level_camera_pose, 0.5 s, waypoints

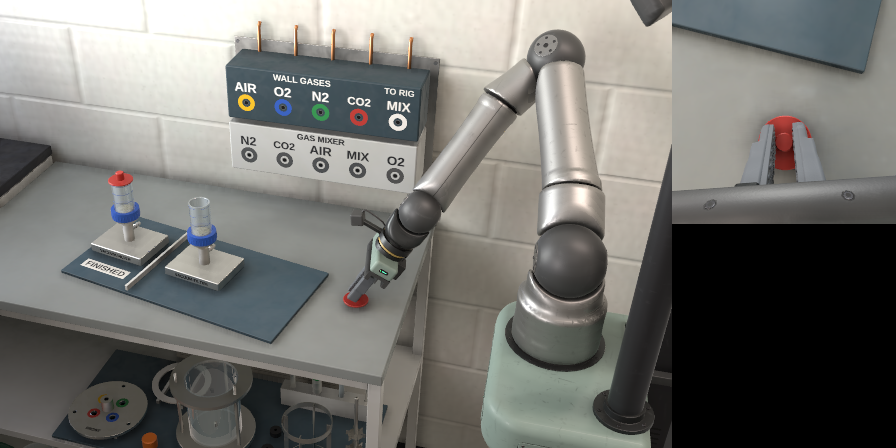R 45 1012 1316, -51 86 4, 9 0 100, 15. Base. Camera 1890, 0 54 84, 100 -1 0
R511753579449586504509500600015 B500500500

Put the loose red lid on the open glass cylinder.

R506746581448586504508501600000
